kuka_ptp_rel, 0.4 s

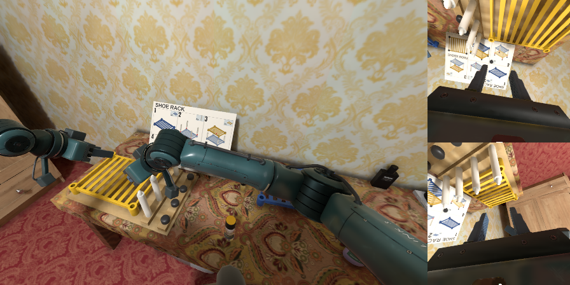R joints 68 -6 -76 86 47 -63 27, 442 243 255, 33 62 -72, -88 47 1, 46. L joints 42 87 -47 112 80 -43 9, 499 384 271, 66 -22 -72, 32 95 0, 46. Torso joints 177. Base. Camera 116 7 619, 80 6 -60, 8 -100 0

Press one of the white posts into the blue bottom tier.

R: PTP_REL {A1 -0.45, A2 0.08, A3 -0.34, A4 -0.12, A5 -0.40, A6 0.45, A7 -0.02}
L: PTP_REL {A1 0.00, A2 -0.04, A3 -0.91, A4 -0.06, A5 -0.49, A6 0.83, A7 0.16}
SET_torso({t1 -34.7})
